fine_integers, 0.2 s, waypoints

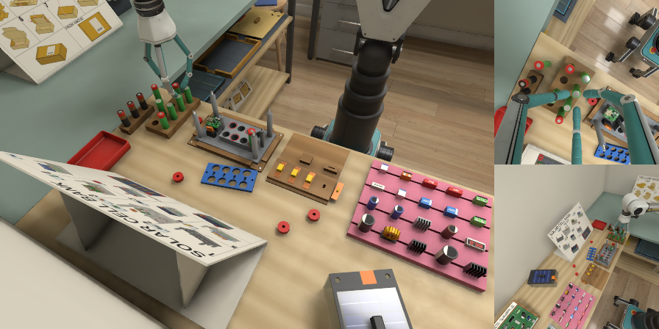R 471 -436 917, 0 0 -100, 0 100 0, 29, tips 0 -21 200, 18 10 199, -18 11 200. Base. Camera 939 54 1409, -52 -32 -79, -45 89 -7
47089,-43577,91693,-54,31393,-22,2891,0,-2111,19954,1768,989,19918,-1824,1078,19987,0,0,0

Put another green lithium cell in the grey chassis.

46998,-43610,88950,-72,31393,-25,2889,0,-2104,19957,1780,960,19909,-1812,1082,19992,4,20,2
